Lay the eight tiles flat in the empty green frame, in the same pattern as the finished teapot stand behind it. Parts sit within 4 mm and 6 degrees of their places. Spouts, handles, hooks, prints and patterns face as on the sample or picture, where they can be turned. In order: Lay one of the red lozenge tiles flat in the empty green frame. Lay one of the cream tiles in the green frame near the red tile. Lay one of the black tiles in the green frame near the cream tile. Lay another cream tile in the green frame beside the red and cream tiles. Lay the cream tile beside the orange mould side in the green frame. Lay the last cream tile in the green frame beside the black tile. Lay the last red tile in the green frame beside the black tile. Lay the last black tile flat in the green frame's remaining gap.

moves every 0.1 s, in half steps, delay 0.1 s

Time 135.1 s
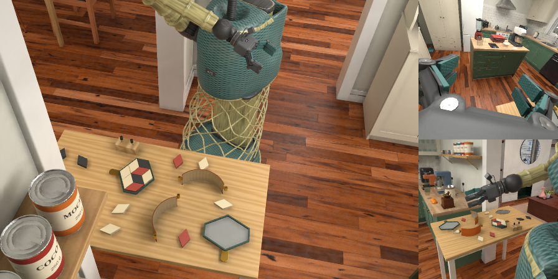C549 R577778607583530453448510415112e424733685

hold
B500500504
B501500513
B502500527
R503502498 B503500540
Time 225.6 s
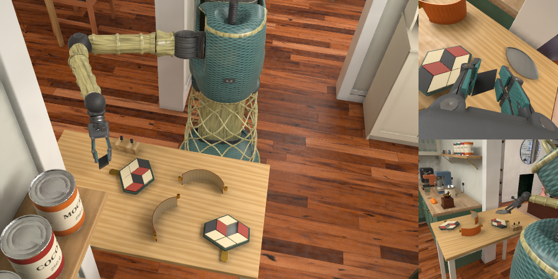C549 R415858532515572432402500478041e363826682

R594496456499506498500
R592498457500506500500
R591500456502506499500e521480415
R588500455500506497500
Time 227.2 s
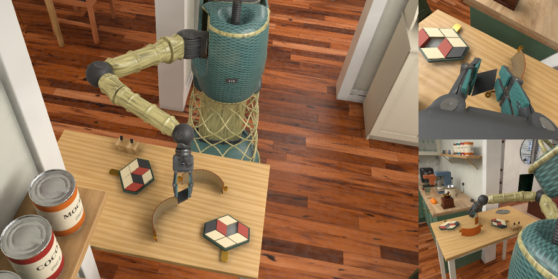C549 R501859492501572431400500498041e404808604

R599508457500506500500e586500428
R599510457500506500500
R601514456500506500500
R598516456497506500500
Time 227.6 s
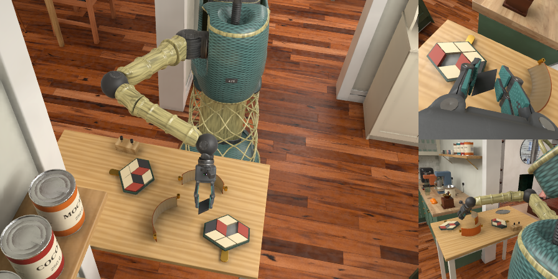C549 R522862482498572431400500503041e424808589

R597520457497506500500
R592526460500506500500
R580532464500506500500e583524459
R563536471
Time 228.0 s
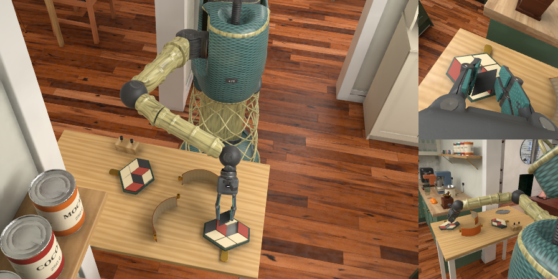C549 R540866474495572431400500507041e440809580

R539534482
R519532492
R505522497500500500500
R500512500500502500500
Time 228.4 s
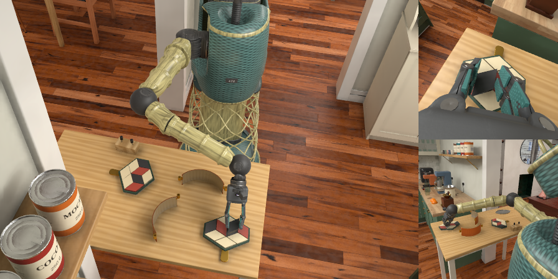C549 R548874471494572431400500508041e451814575

R498506501
hold
hold
hold
hold
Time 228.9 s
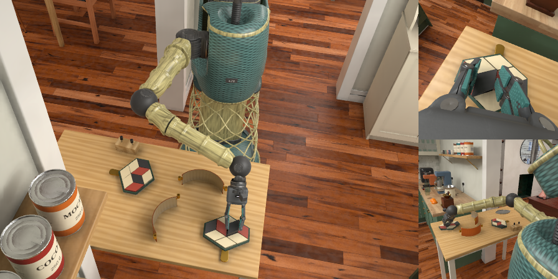C549 R547875471494572431400500509041e451815575

hold
hold
R497498502
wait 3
R499500498
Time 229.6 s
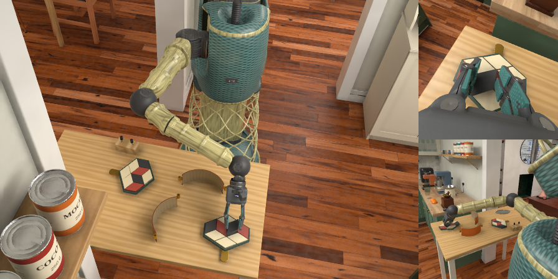C549 R547875471494572431400500509041e451815575

R496500498
R496500498500502500500
hold
hold
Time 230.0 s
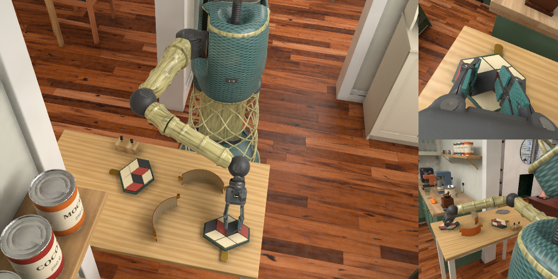C549 R546875470494572431400500509041e450815575

hold
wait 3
R501502502
R503506500
R502508499
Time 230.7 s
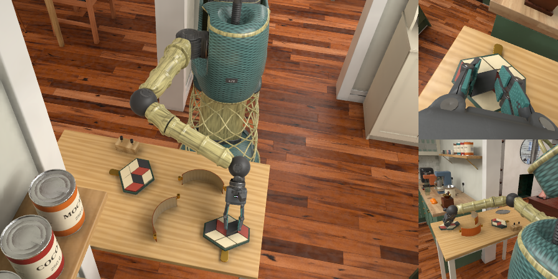C549 R546876470493572431400500510041e451815575

R502508499
R500506500
R501504502
hold
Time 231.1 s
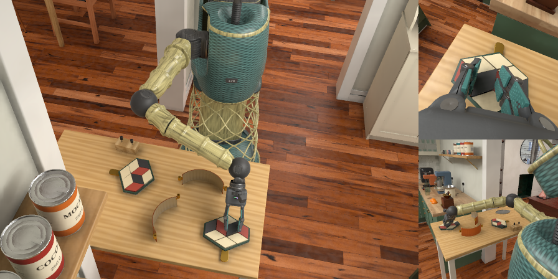C549 R547877470493572431400500510041e451816575

hold
R500498500
hold
R500500500500500500511
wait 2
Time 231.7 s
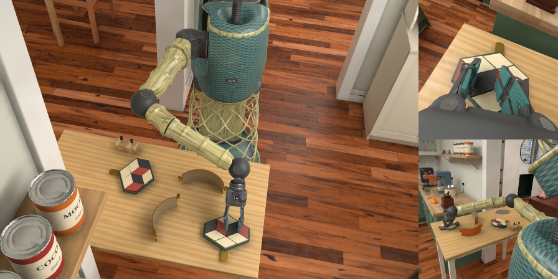C549 R547878470493572431400500510049e451816575

hold
R500498500
R501490502
R501480504
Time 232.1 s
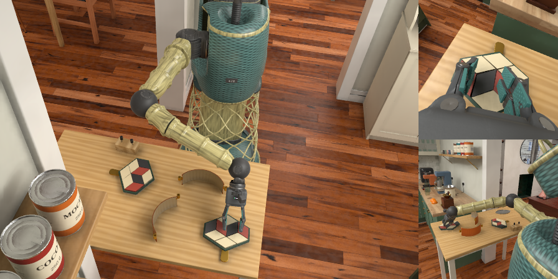C549 R547877470493572431400500510052e451816575

R502464510
R502450520
R504438537
R506432554
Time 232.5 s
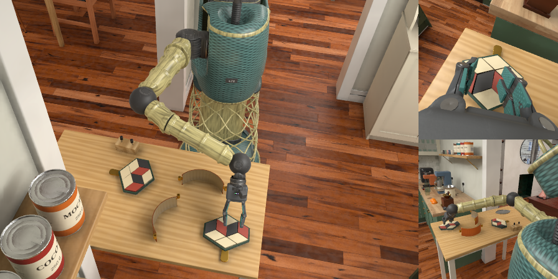C549 R547869473493572431400500510052e449810577

R507436569
R507440573e475466517
R507450573e477472516
R507462566e480478514
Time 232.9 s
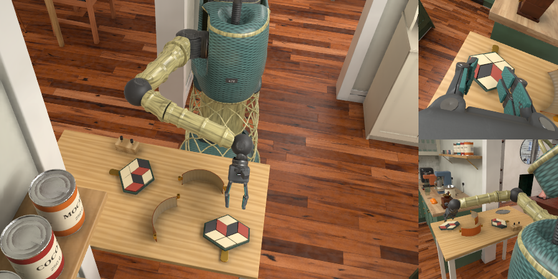C549 R548855488494571430400500510052e443802580

R506472550
R505484531501500502500
R502492513
R501498504
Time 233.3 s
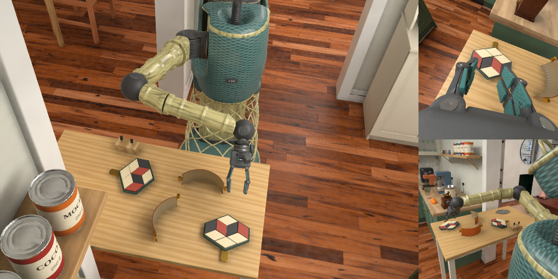C549 R549850497493571430400500510052e442799582

hold
hold
hold
hold
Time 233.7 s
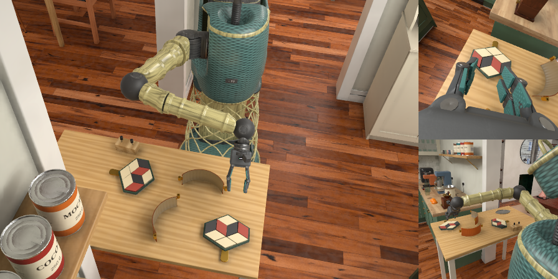C549 R549850497493572431400500510052e442799582

hold
hold
hold
hold
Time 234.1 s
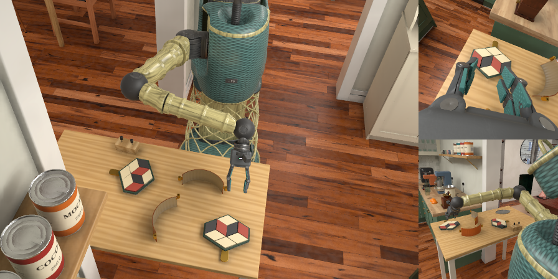C549 R549850497493572431400500510052e442799582

done
